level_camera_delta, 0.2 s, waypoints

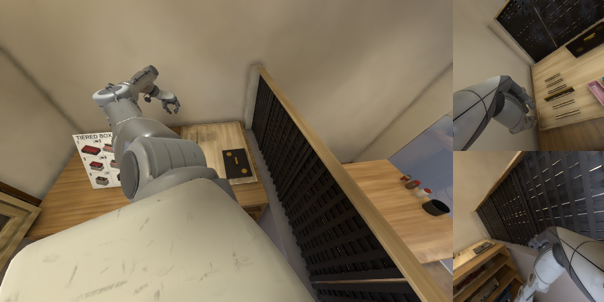R 153 637 -192, -37 52 77, 85 -14 50, 104, tips 9 -10 133, 25 112 135, 6 113 135, -11 113 131. L -334 542 809, -6 99 12, -90 0 -43, 14, tips 16 -35 134, 25 -66 135, 6 -66 136, -12 -47 60. Base. Head 64 48. Camera 762, 0 75 66, 100 0 0

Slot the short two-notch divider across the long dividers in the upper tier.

R500500500500500500500t500500500i500500500m500500500r500500500 L556527468492512496499t500500500m500500500r500500500 B500500500
